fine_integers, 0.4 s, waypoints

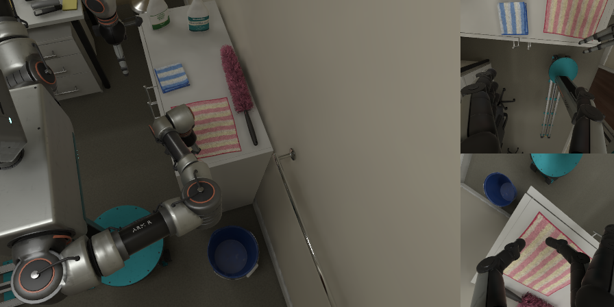R 443 140 950, 0 -1 -100, -66 75 0, 33, tips 0 -29 145, 23 102 129, 0 22 146, -23 102 129. L 308 414 1220, 0 0 -100, 0 -100 0, 126, tips 0 76 145, 23 -74 147, 0 -74 147, -23 -74 147. Camera 401 -401 2115, 16 37 -92, 96 -29 5
44334,13962,94979,11056,-29373,73,3308,0,-2927,14522,2303,10244,12931,0,2151,14622,-2303,10243,12931,30817,41443,122033,-31409,-5,-1,12610,0,7575,14485,2303,-7410,14652,0,-7410,14652,-2303,-7410,14652

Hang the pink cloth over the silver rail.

43669,14432,93246,11581,-29211,-50,2027,0,-2623,14540,2303,10245,12909,0,2295,14671,-2303,10244,12910,30809,41407,122033,-31415,-7,-5,12610,0,7575,14485,2303,-7410,14652,0,-7410,14652,-2303,-7410,14652
